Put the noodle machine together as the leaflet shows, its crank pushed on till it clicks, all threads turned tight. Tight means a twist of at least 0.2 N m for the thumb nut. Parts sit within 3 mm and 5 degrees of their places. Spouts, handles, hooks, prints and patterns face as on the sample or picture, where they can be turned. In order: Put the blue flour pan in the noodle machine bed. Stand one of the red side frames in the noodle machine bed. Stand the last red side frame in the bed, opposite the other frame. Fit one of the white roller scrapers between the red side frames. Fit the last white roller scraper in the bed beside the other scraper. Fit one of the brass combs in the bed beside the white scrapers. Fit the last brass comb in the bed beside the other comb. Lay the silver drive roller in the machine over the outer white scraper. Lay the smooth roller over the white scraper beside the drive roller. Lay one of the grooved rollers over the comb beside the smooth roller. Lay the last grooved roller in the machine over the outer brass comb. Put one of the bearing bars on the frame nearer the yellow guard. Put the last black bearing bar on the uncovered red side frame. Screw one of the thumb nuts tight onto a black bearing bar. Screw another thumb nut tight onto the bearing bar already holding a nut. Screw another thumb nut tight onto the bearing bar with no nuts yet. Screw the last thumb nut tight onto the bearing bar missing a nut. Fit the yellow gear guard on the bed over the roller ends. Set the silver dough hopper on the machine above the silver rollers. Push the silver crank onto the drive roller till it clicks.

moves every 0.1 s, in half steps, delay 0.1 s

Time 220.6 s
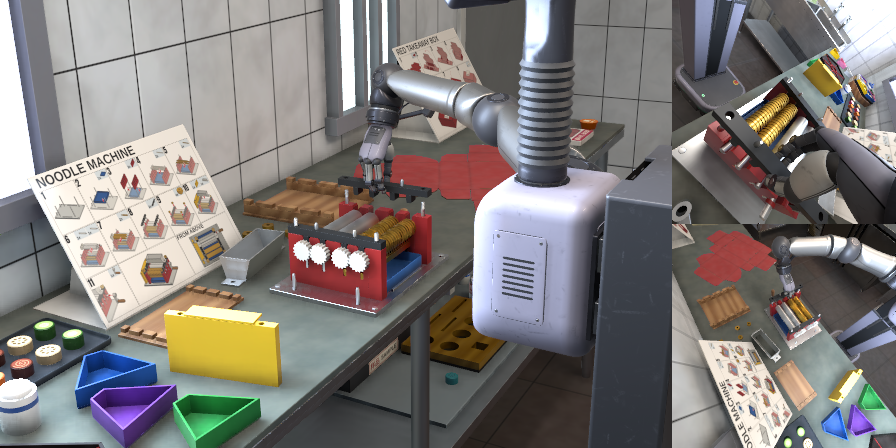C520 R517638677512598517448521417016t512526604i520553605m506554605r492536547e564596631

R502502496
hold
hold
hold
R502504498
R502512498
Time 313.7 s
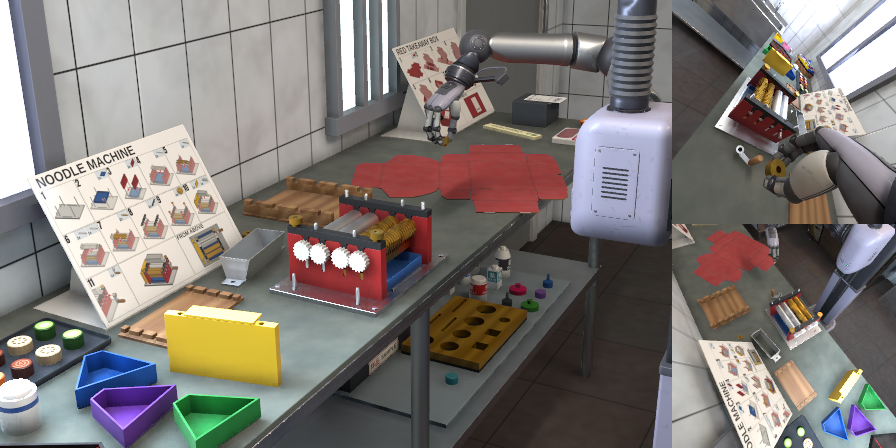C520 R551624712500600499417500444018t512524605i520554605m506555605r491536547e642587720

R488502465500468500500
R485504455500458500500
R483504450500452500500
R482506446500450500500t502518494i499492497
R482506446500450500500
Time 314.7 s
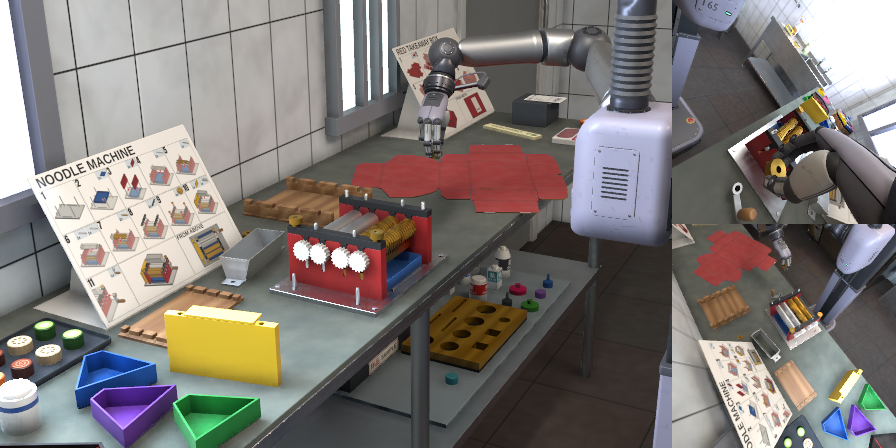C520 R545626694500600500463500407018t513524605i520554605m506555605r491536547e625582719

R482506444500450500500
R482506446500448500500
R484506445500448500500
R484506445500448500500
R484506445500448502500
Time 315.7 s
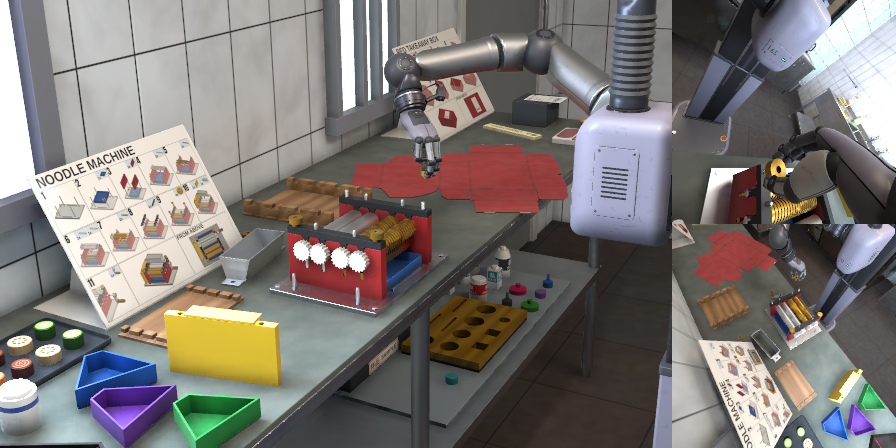C520 R538630674500600500533500406018t513524605i520554605m506555605r491536547e600581712

R488522459500450500500
R490528465500452500500
R493530475500460500500
R496528482500468500500
R499518490500480500500
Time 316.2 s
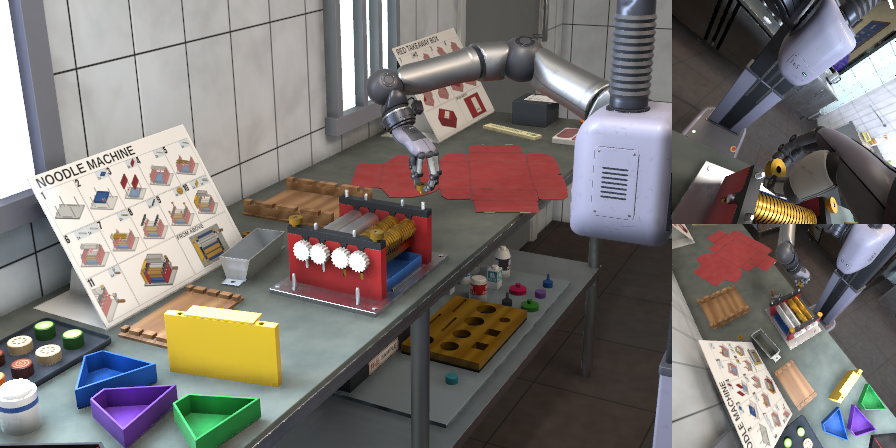C520 R536635667500600499563499423018t513524605i520554605m506555605r491536547e588584705

hold
hold
hold
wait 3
Re501520508
Re498544514
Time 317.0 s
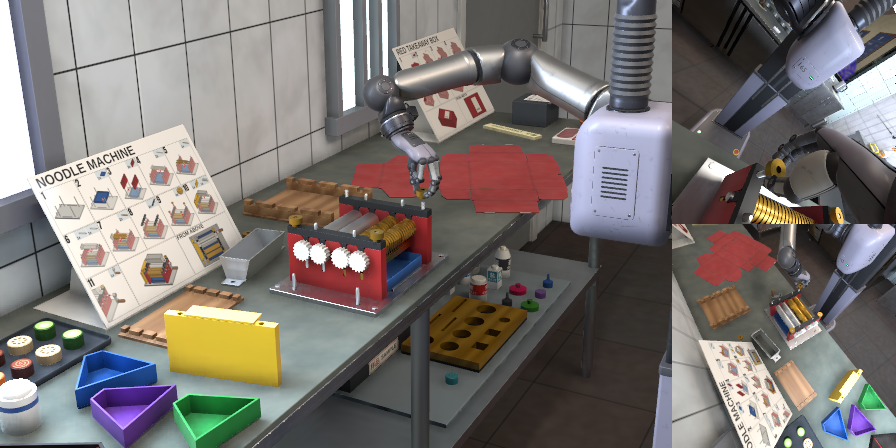C520 R536637666500600500567499426018t513524605i520554605m506555605r491536547e587584704

Re498560518
R500500498e494566515
Re495570513
Re495570509
Re494564505
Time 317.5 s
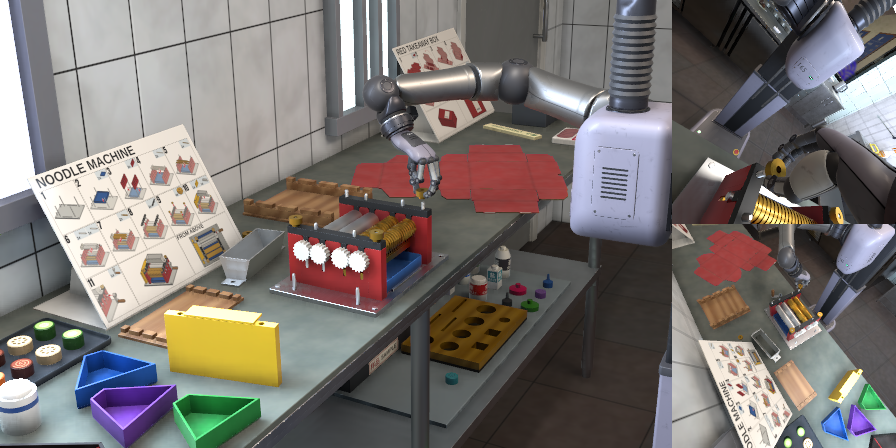C520 R536637666500600500567499426018t513524605i520554605m506555605r491536547e586594707

hold
hold
hold
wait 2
R502506500
R504514500e509498505
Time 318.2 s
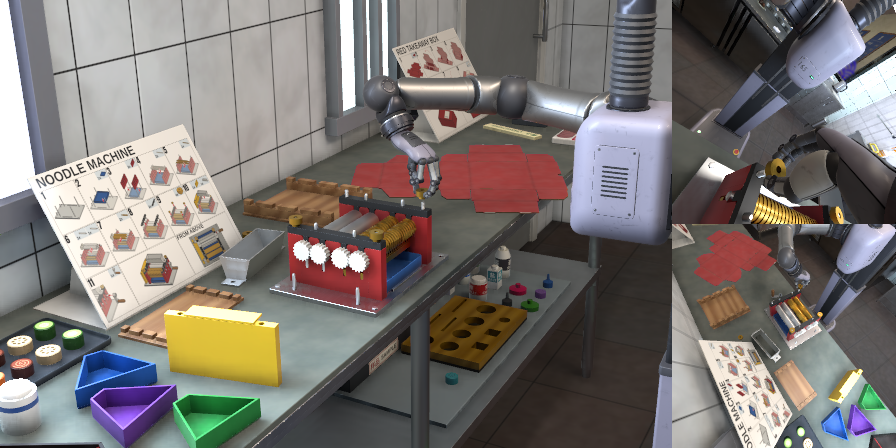C520 R536637666500600500567500426018t513524605i520554605m506555605r491536547e586602708

R504520500e509494505
R502520500498500502500e504492504
hold
hold
hold
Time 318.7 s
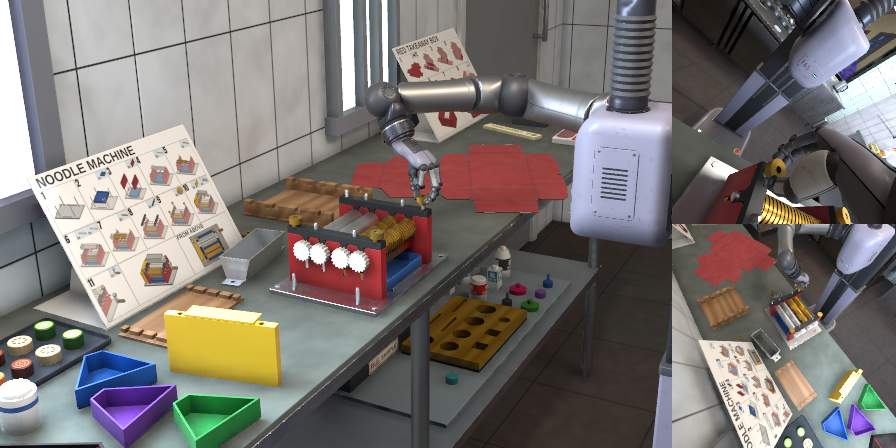C520 R536640667500600499567499426018t513524605i520554605m506555605r491536547e587602708

hold
Ri499493498m499490495
hold
R502500498
hold
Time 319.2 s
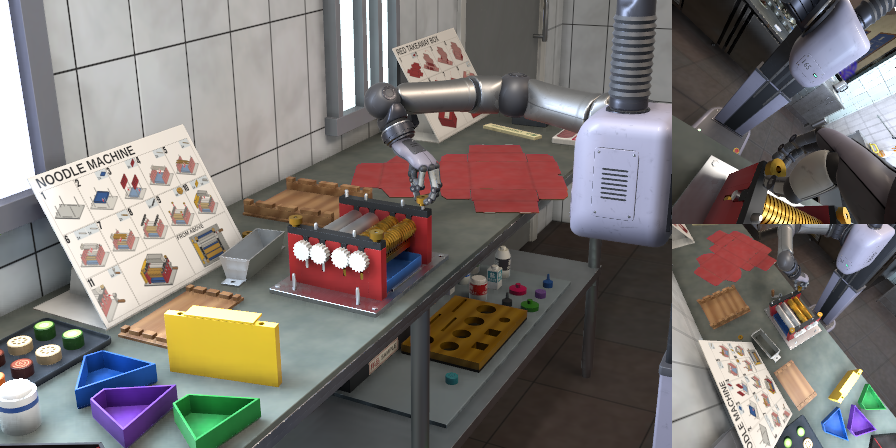C520 R536640667499600499567499426018t513524605i520554605m505555605r491536547e587602708

hold
hold
R502504498
R500510498500504500500
R500510496500526500500
R500506496502554500500
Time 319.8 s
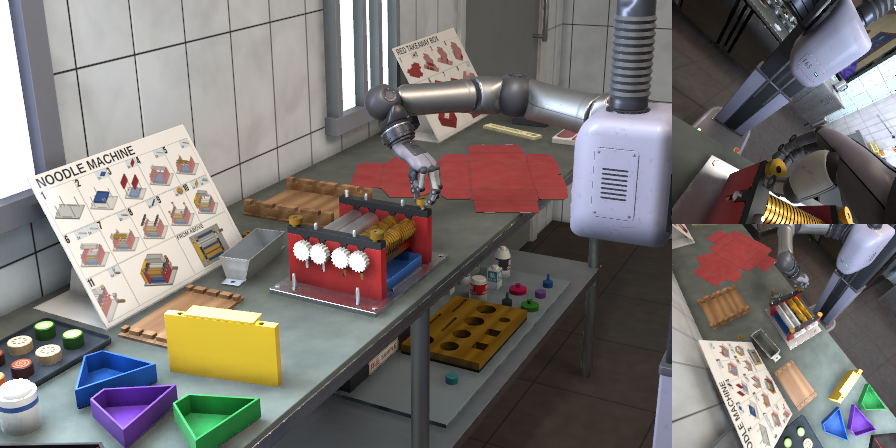C520 R536642667499600499566499425018t513524605i520554605m505555605r491536547e587602709

R502502496500582500500e554506538
R502502496500594500500
R500502496498576500500
hold
hold
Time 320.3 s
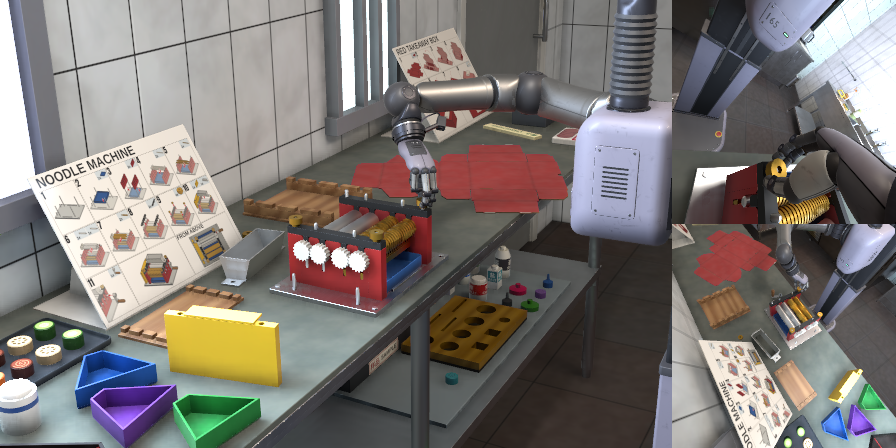C520 R536642667499600499520499402018t513524605i520553605m505555605r491536547e597602715

hold
hold
hold
R499500490t500509498i499497500m500495499
R502500484502500498500t500501500i500499500m500499500
R508500481t500499500i500502500m500502500
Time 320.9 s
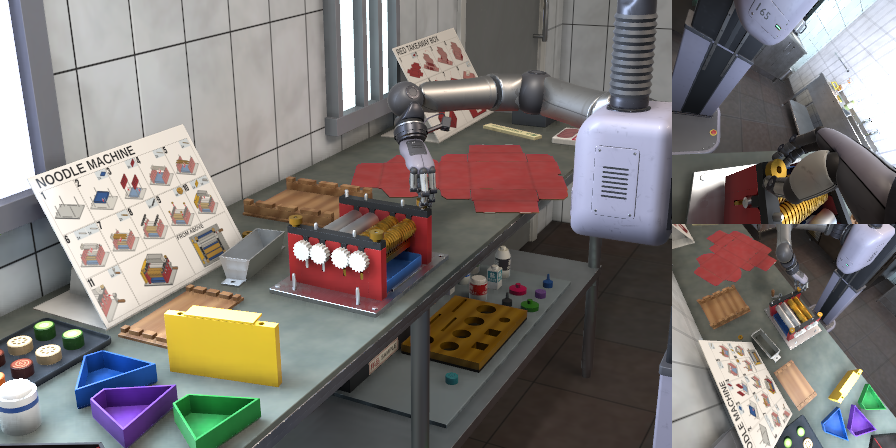C520 R536642666499600499517499402019t513523605i520553605m505554605r491536547e598602716

R516500478t500499500i500504500m500504500
R520500478t501499499i500505500m500505500
R522500476i500504500m500502500
R517500472500500498500t502505499
R509500469t502508499
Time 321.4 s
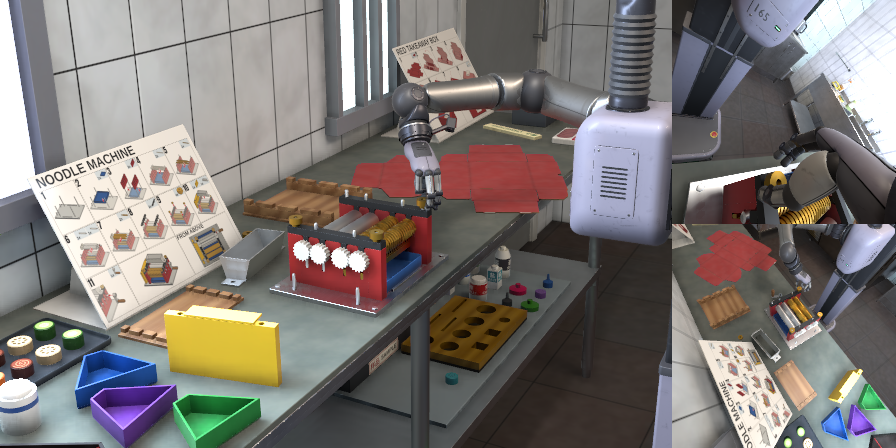C520 R539642663500600500517500401035t513511605i520558605m505558605r491536547e599602716

R499498468t501510499
R489498469t499512499
R479498476t496513499
R472500483t494511498
R469500493t491508498
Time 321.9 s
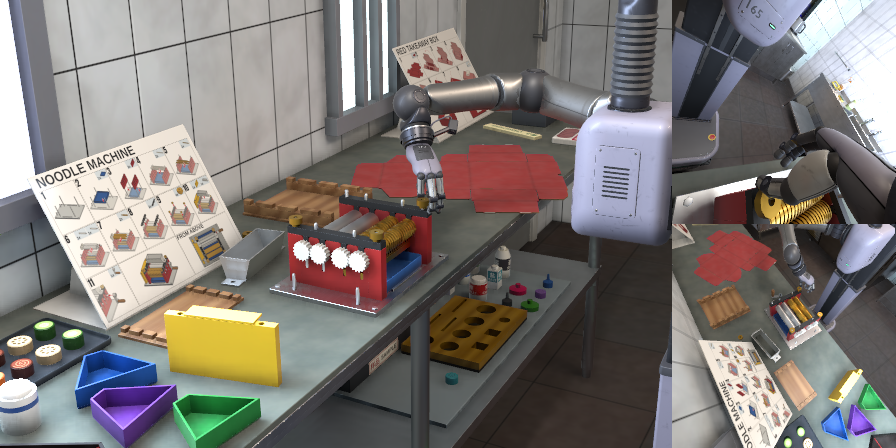C520 R539642659501600500517500401025t520521604i520559605m505558605r491536547e597601715

R470500505t491502499
R478500516t492497500
R484500524t494493501
R495500525t496491502
R503502526t499488503
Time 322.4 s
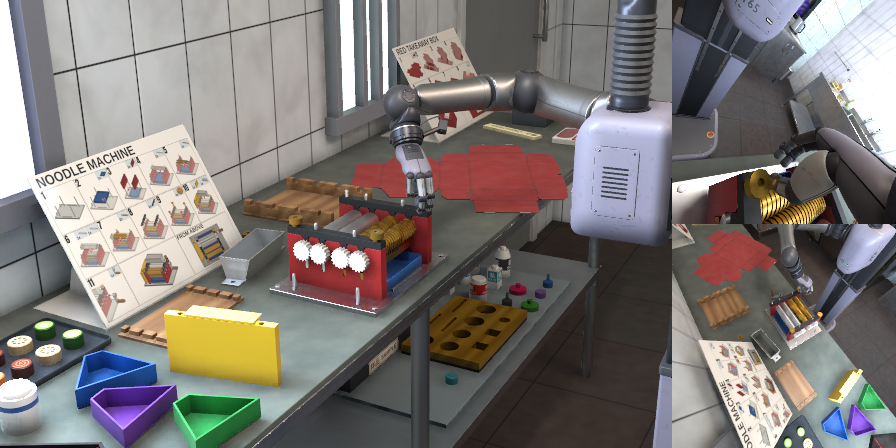C520 R534642660501600500517499402017t509529602i520559605m505558605r491536547e594601713

R513502523t501488503
R520502518t504488502e519510512
R525500509t506491501
R528498499t509495501
R525498489t509499501
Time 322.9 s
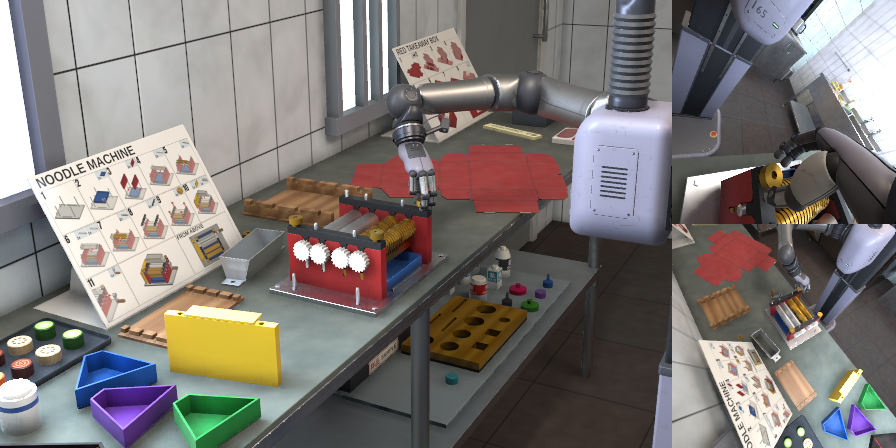C520 R536642664501600500517500402033t507513605i520559605m505558605r491536547e596602715

R522498480t508503500
R512498477t504505500
R505500473t502507499
R495500472t500507499
R487500473t498508499
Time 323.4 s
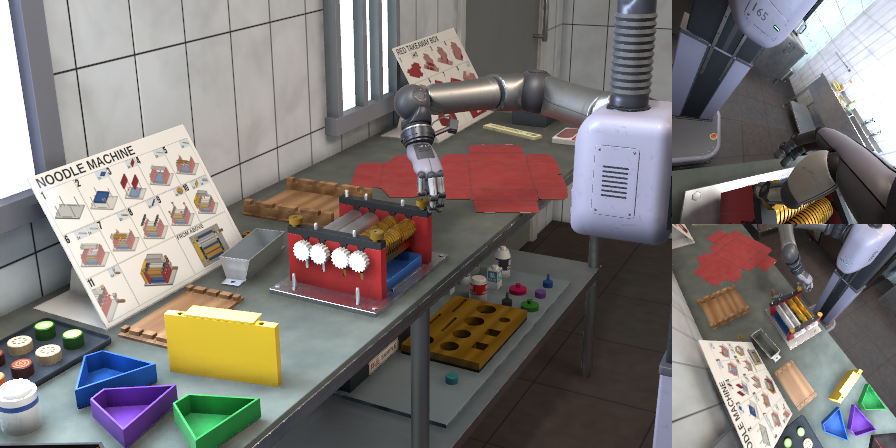C520 R540642661501600500517500401034t518512605i520559605m505558605r491536547e598602716

R480498478t496509499
R472498485t494509499
R469498495
R469500507t491503500
R476502519t489498501
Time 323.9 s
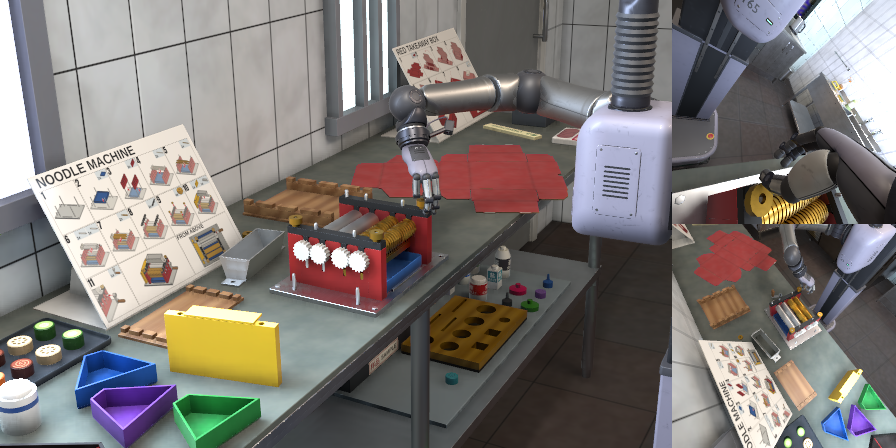C520 R537642658501600500517500401020t520526603i520559605m505558605r491536547e595602714

R485504526t489494501
R495504529t491490501
R505502528t495488502
R513502523t499487502
R520502518t502488502
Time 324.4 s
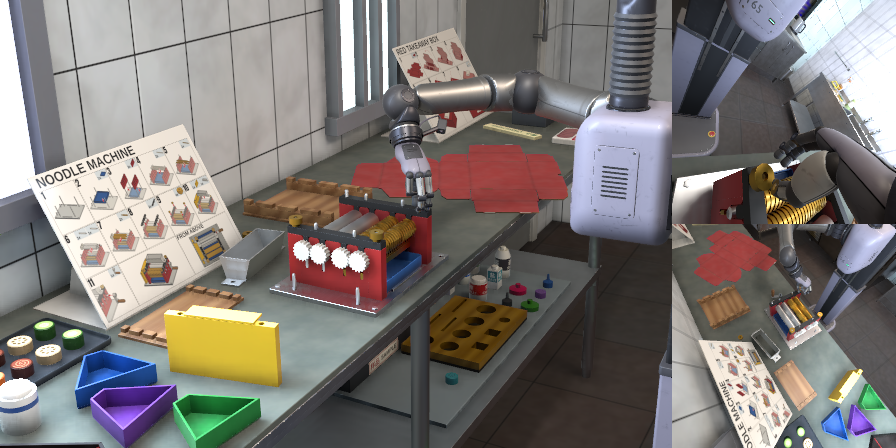C520 R534642662501600500517500402023t505523603i520559605m505558605r491536547e594601714

R525500507t505491501
R528500499t508495501
R525498489t509498501
R522500482t509502501
R513500474t508506500e500506500
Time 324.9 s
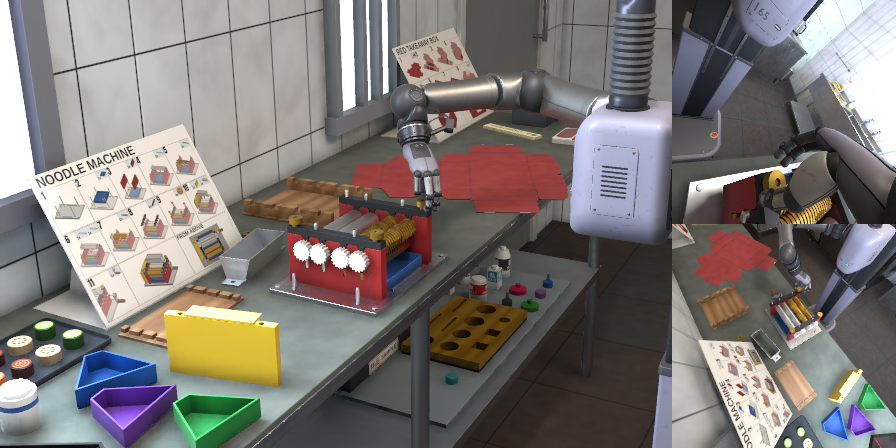C520 R539642663500600500517500402037t509509605i520559605m505558605r491536547e598601716

R505500471t506509500
R495498470t504511499
R485498473t501512499
R478498480t497512499
R472498487t495511499
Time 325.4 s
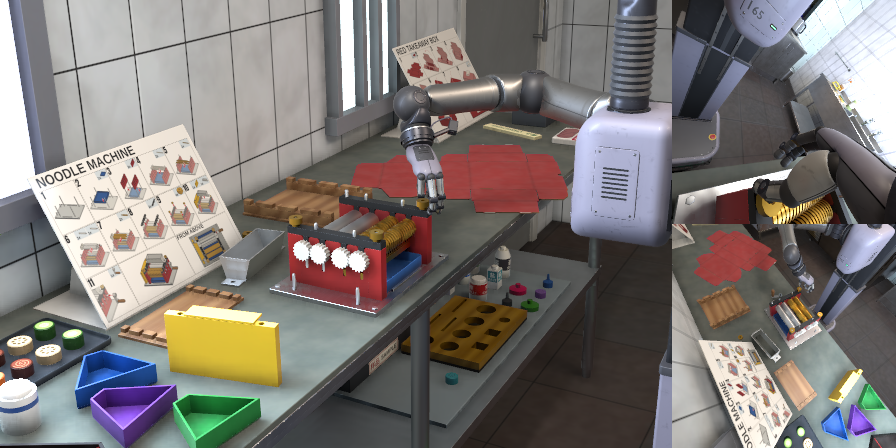C520 R539642659501600500517500401031t522515605i520559605m505558605r491536547e597602715

R470500497t491508499
R471502509t489502500
R478502518t490497500
R487502526t491493501
R497502526t494490501
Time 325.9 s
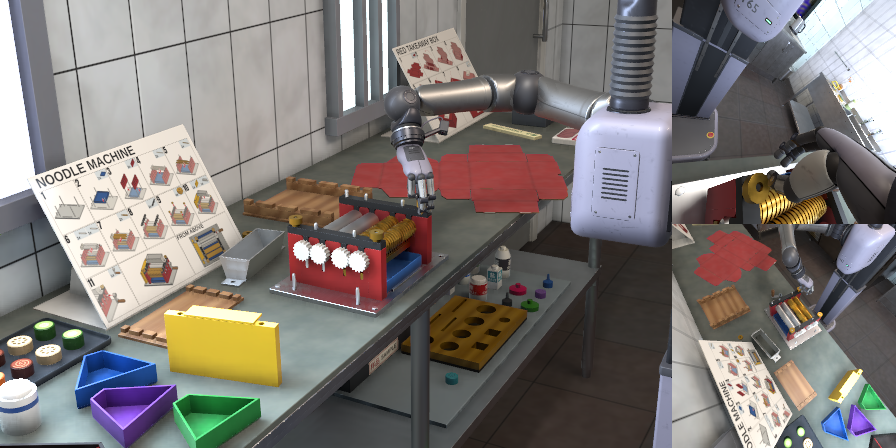C520 R535642659501600500517500402016t513530602i520559605m505558605r491536547e594602713

R507502527t497488502
R514502523t500487502
R522502518500498500500t503487502
R527500507500492500500t507490502
R530500499500482500500t509494502
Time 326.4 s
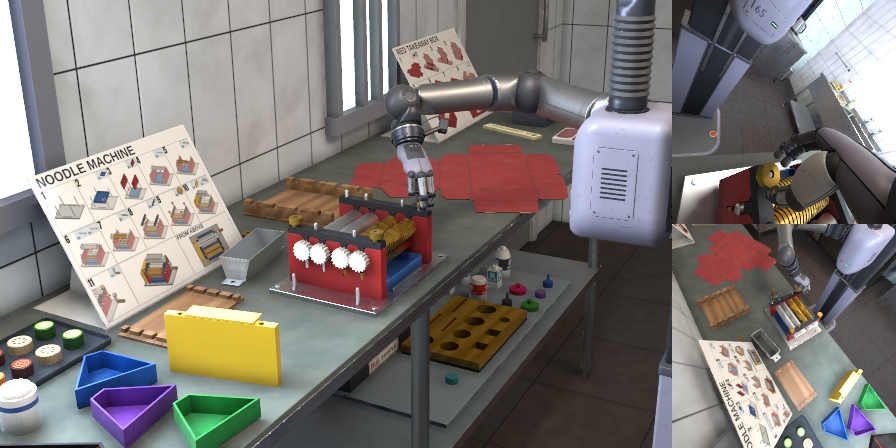C520 R536643664500600500518500402030t505516604i520559605m505558605r491536547e596602715

R529498491502476500500t509499501
R524498483502472500500t507503500
R516498478500472500500t504505500e487506493
R510500477500472500500t503507500e479506488
R501500476500472500500t500508500e470508483
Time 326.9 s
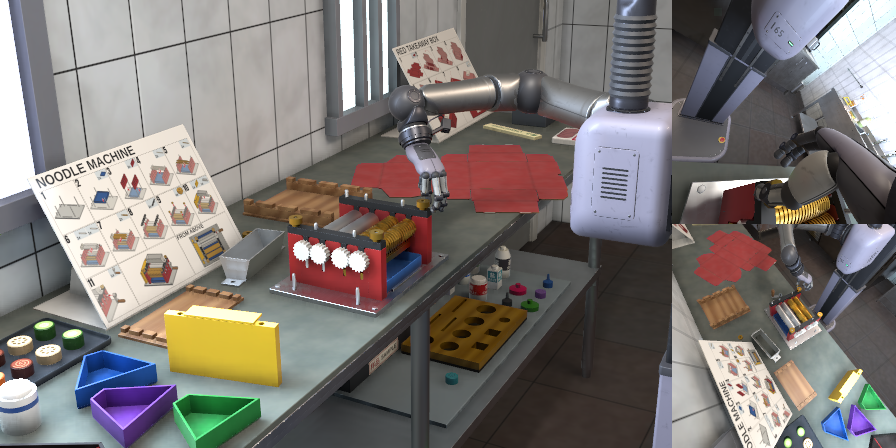C520 R541643662500600500534500406035t517511605i520559605m505558605r491536547e596602715

R495500476500470500500t498509499
R488498479500470500500t495509499
R482500482500470500500t494508499
R472500483500470500500t492505499
R464502488500470500500t490500500
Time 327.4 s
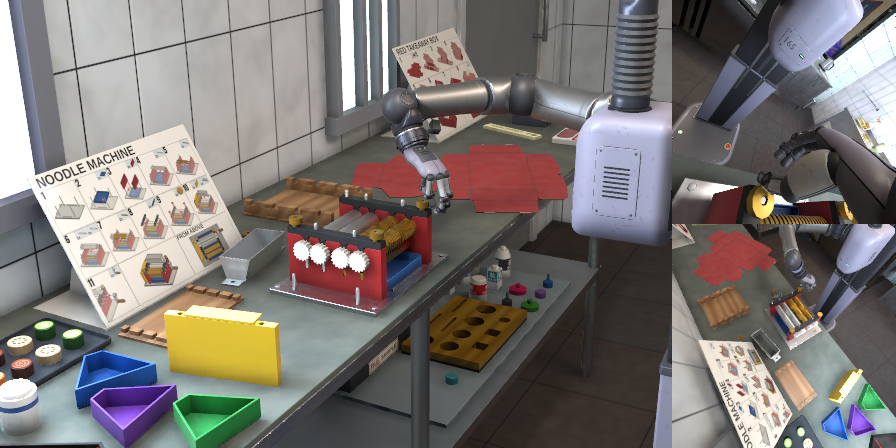C520 R540642659500600500552500414022t522524604i520559605m505558605r491536547e590602711

R462502506500470500500t488496500
R469502529500472500500t489493501
R489498545500480500500t498495501m500501500r500499504
R508498551t502496501i500501500
R514498539r500499505
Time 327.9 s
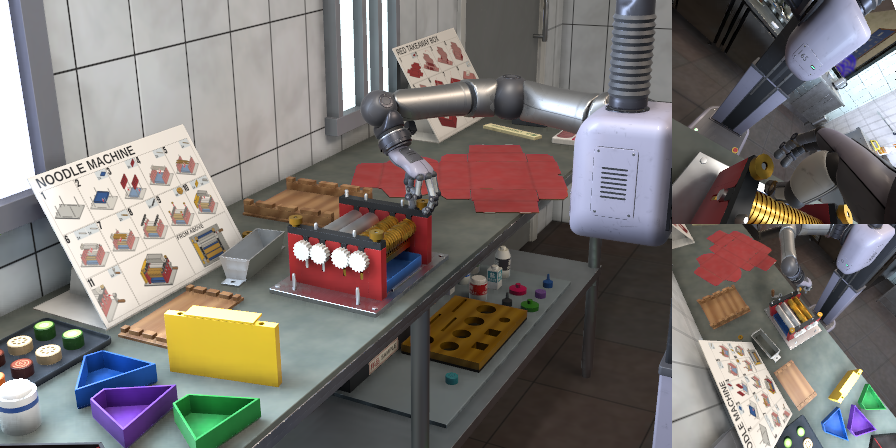C520 R535643662501600500566499425026t510520604i520559605m505558605r491535549e584602706

Rt502499500r500499504
Rm500501501r500499504
hold
hold
R500498498500502500500t500505500i500496500m500495500
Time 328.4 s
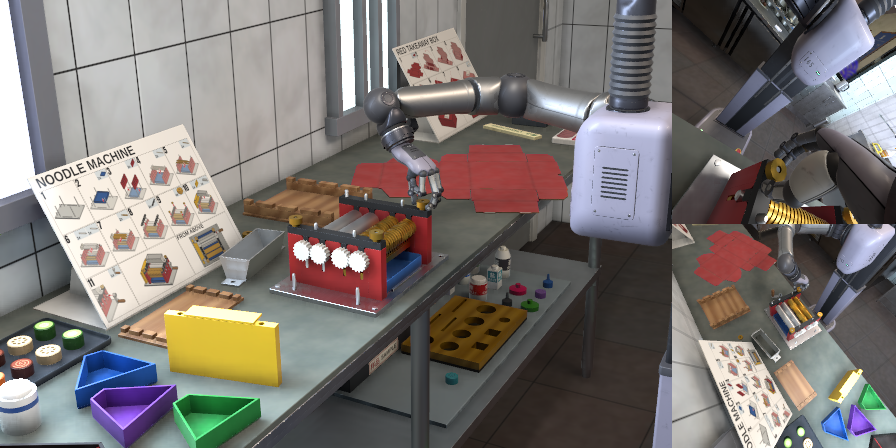C520 R536643667501600500567500426029t512519604i520559605m505560606r491534555e586602708

R500498498500506500500
R500498498500514500500t500505500i500496500m500494500
R502500498500526500500m500499499e518510514
R502500498500556500500t501510497i499496499m500495497r500500499
R502500498500586500500t502520493i498492497m500490495r500500498
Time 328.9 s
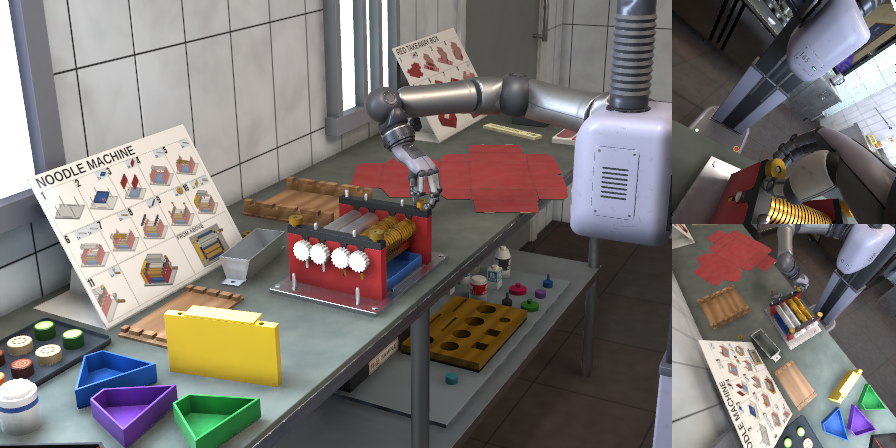C520 R536643667501600500560500420021t512522605i520555605m505556606r491534555e587602709

R502498498500608500500t504527489i498488496m500486494
R502498496500618500500r500500498e590494549
R502498496500622500500m500486495r500500498
R502498496500624500500r500500498
R502498496500624500500r500500498e586480529
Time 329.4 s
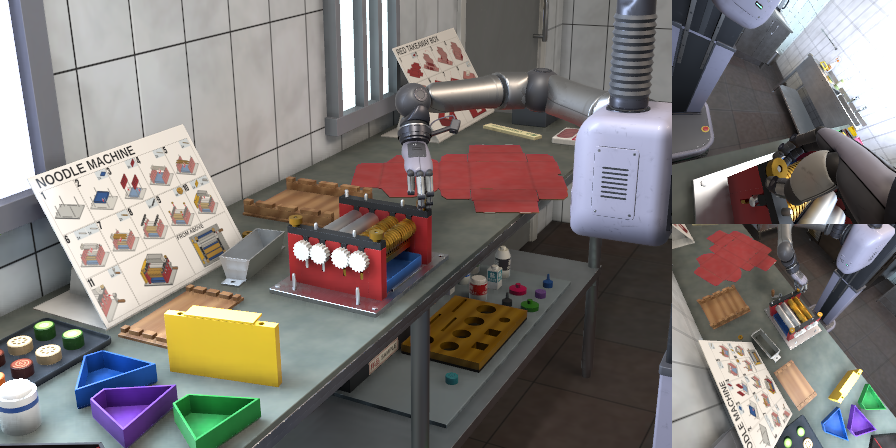C520 R536643667501600501482501402018t510525604i521554605m506556605r491534552e605601719

R500498496498624500500
R500498496498624502500t509525490i497488496m498485494r500500498
R500498496498624502500e545460505
R499498494498624502500t512524490r500501498
R498496496498624502500e495470492
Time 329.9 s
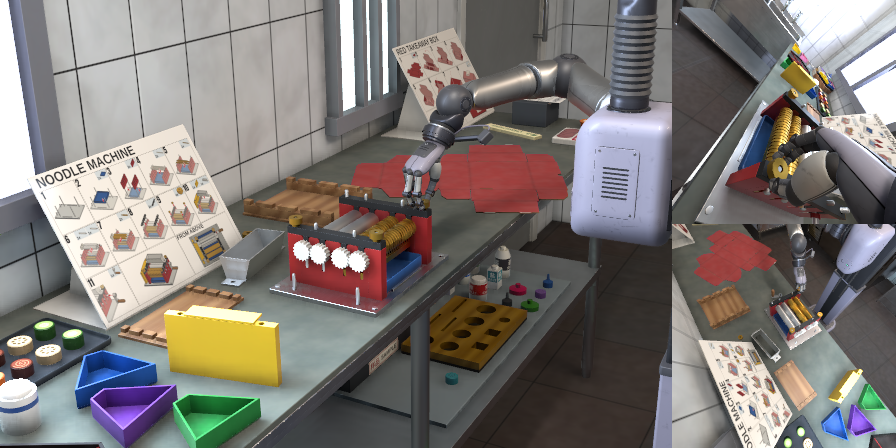C520 R537643666501600501419501441016t506526603i520554605m505555605r491534550e615596721

R498496496498626502500t515524491r500501498
R498496498498628502500
R498496498500628502500t519523491i498491497r500501499
R498496498500622502500t521521492i498492497m500487494r500501499e413470461
R500496496502590502500t521517494i498492498m500490496
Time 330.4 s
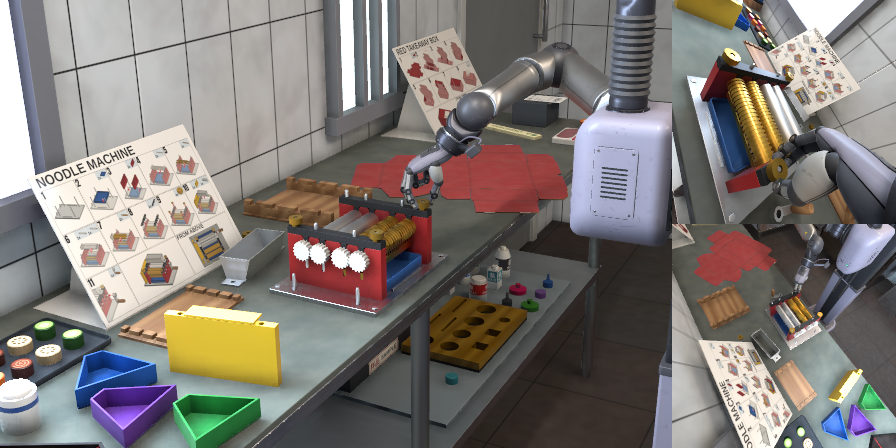C520 R536643667501600499402501522013t502528602i521554605m504553604r491535547e611589719

R499494488502552502500t510511497i499494498m501495498
R499494486t510509497m500498499
Rt510507499i498495499m500499500
Rt511505500i498496499m500499500
hold
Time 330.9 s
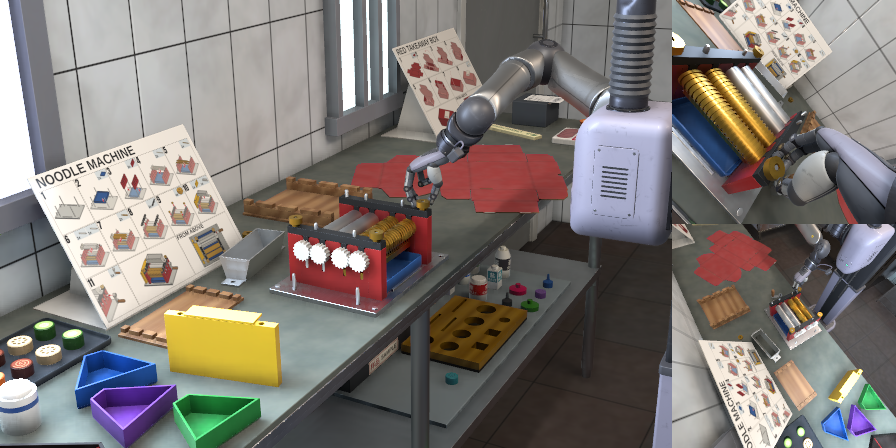C520 R536643667499600500414499550010t502530602i520555605m504550604r491536547e602587715

R499496494t511504500i499496499m501500500r500500501
R502496504t510498501i499499499m501503500r500499504
R503498508500498498500t509492502i500503500m501508501
R503498508500492498500t508490502i500504500m500509501r500498506
R502498504500480498500t509491501i500504500r500499506
R502500502500466500500t505494501
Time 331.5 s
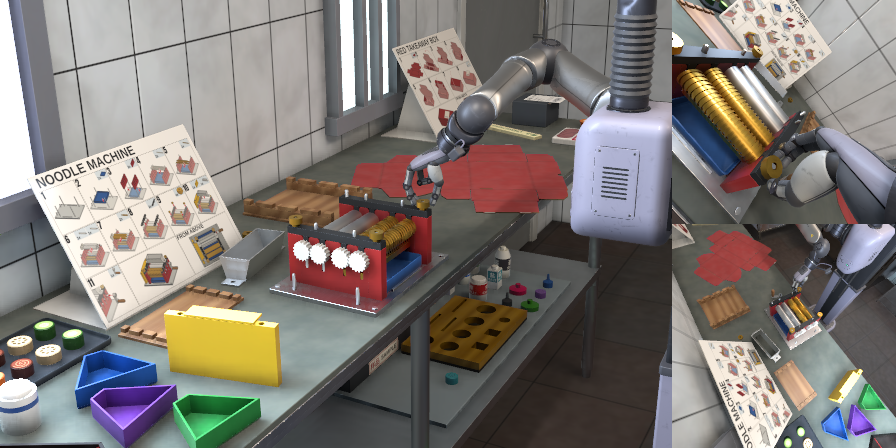C520 R537643668499600499413500549022t509523604i520558605m505557605r491534551e604587716

R502500500500456500500t502498500i500501500
R500500496500454500500
R499498492500454500500t499501500
R497498490500456500500e525516511
R497498488500456500500
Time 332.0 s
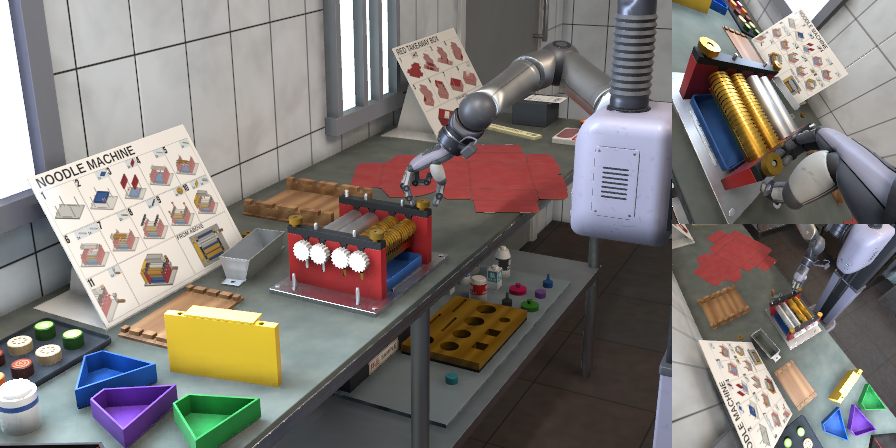C520 R537643668500600499402500521030t513518604i520560605m505560605r491534556e612589719

R497498488500456500500
R497498488500456500500
R499498490500456500500
R499500490500464502500
R499500494500476502500
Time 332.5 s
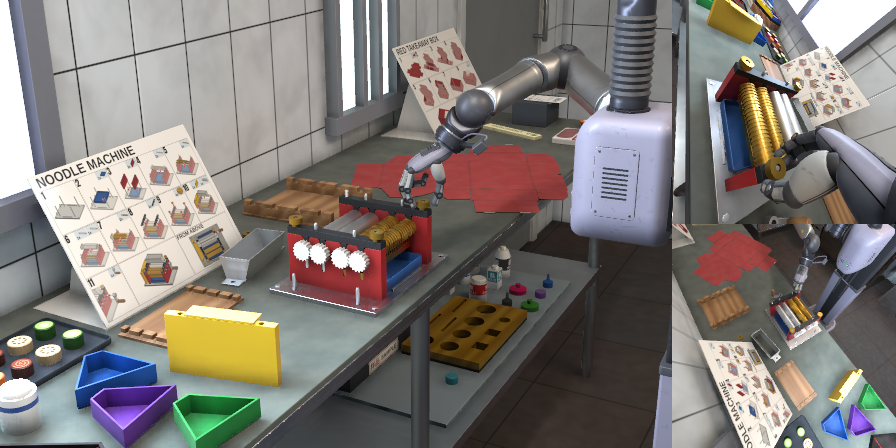C520 R536643666500600499400500491029t513519604i520560605m505560605r491534556e615591720

hold
hold
hold
hold
Rt500504500i500497500m500497500
Ri500496500m500496500
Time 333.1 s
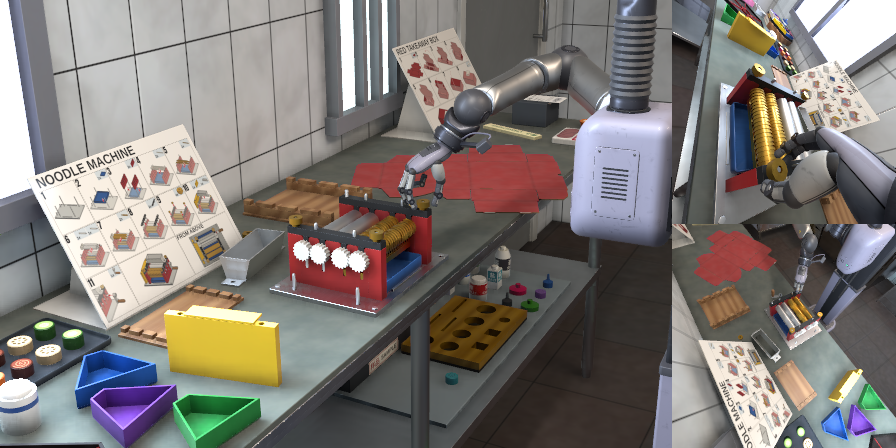C520 R536643666500600499401499483028t513519604i520559605m505559605r491534556e615591721

Rt500504500i500496500m500496500
Rt500504500i500496500m500496500
Rt500504500i500496500m500501500
Rt500505499i500498500m500498499
Rt502519493i499492497m500491496r500500498
Rt504530486i498486494m499484493
Rt502523490i498489496m500487495r500500497
R498498498500502500500t502523491i498489497m500486495
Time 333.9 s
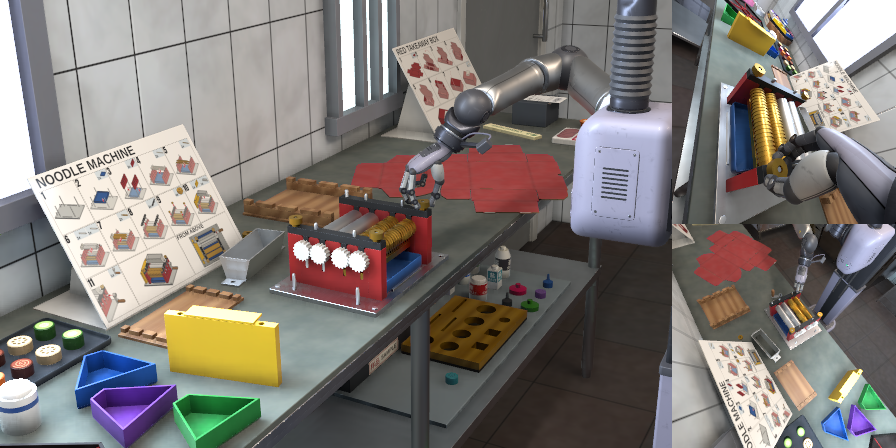C520 R536643666500600499401499483017t513526604i520553604m505556605r491534554e615591721

R498498498500506500500t502525490i498488496r500500498
R498498498500514500500t502524491i498489497m499487495r500500498
R500498496502526498500r500500498
R498498498502556498500t503524491r500500498e467488489
R498498498500588498500t504525490i498489496r500500498
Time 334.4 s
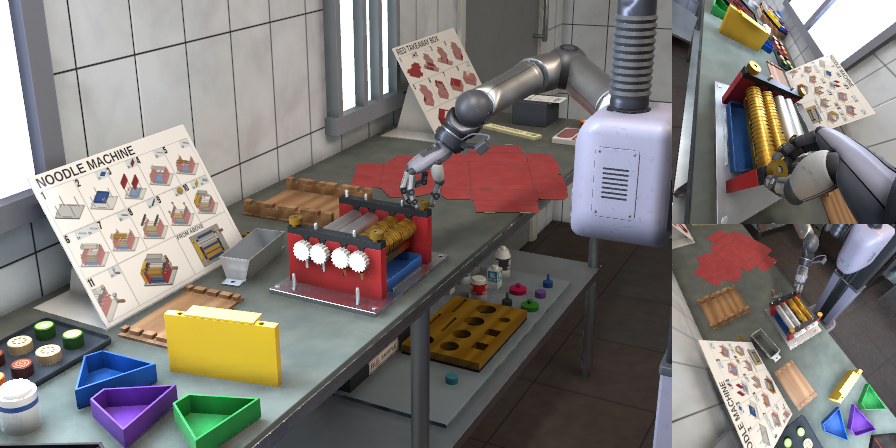C520 R536643666500600499400500496017t511525604i520553605m505556605r491534550e613590720

R498498498500612500500t506527488i498488495m499485493r500501498
R498498500500616502500t508530486i498488495m499483492r500501498e413472457
R498498502502588502500t511530486m500482492r500501498
R500496502502552502500t515529487m500482492
R500496504t518528487i497492497r500501499
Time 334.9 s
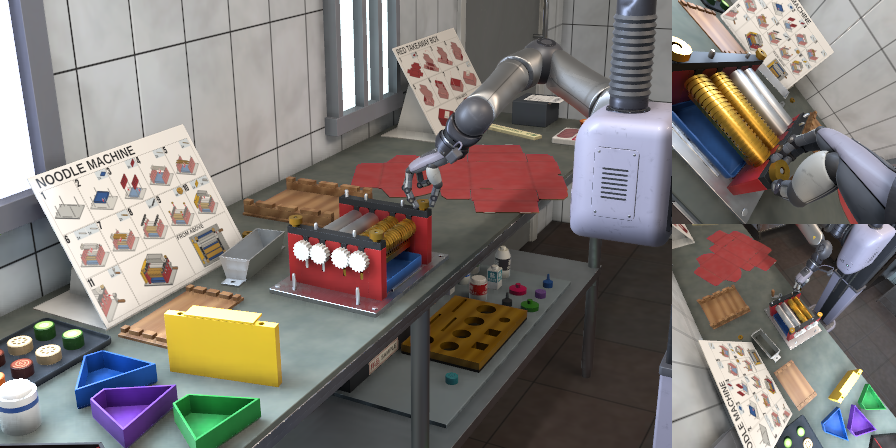C520 R536643665500600499416500554014t502527602i521549604m506557605r491535548e601586714

Rt520527489i497494498m498483493
Rt521524490i497495498m499486494
R503498506500504500500t522522492i497496498m499487495
Rt521520493i498497498m499488495
Rt520518494
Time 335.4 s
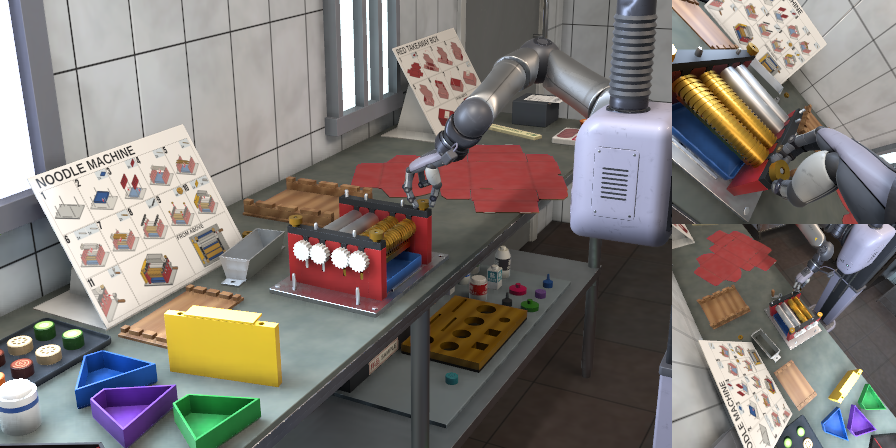C520 R536643665499600500419500558015t503526603i521550604m506558605r491536547e599585713

Rt516517494i498497499m498486494
R502498504t505519492i498494498m499482492
R506496495t498516493i498492497m499480491
R507496491t494515492m500486494
Rt494512494i498490496m500486494
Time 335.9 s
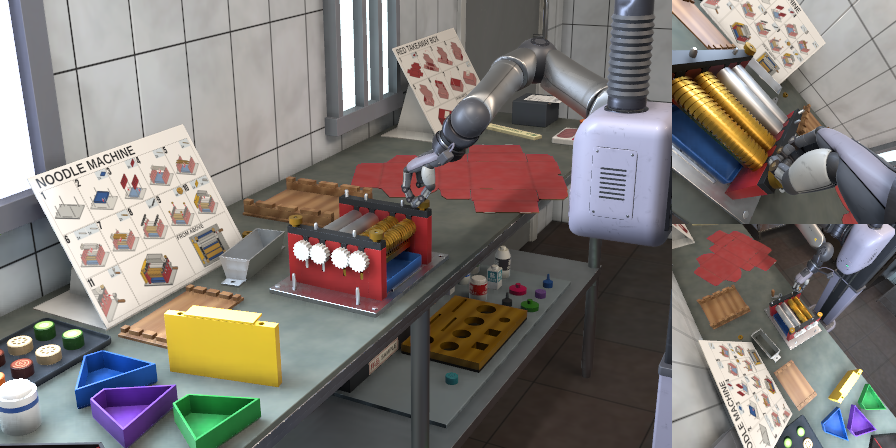C520 R534643665499600500420499560000t523542598i519548603m503552604r491536547e598585713

R511498489t494508496i499492497m501488495
R511498491t494504499i500493498m500489496
Rt493499501i500496499m500491497
Rt493495503i500497500m501493498
Rt493493503i500498500
Rt492490504i500501500m501496498r500499502
Rt492483505i500506501m500501499r500498505
